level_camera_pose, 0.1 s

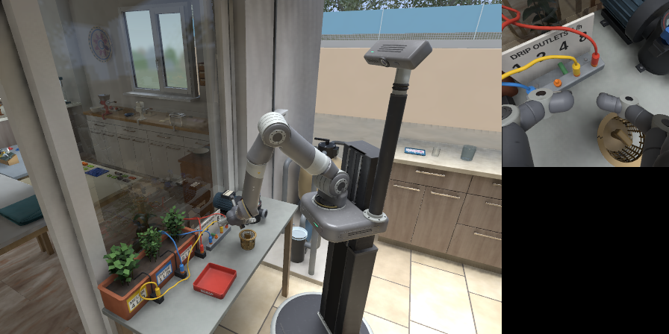R -112 867 1238, -34 70 63, 88 1 47, 26, tips 0 -26 158, 30 125 157, 0 24 160, -30 124 157. Base. Camera 1018, 0 41 91, 100 1 0
R472717560466570563588501547026t500500500i500500500m500500500r500500500 B500500500

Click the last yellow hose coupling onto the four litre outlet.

R475706553467569564589500546027r500499501
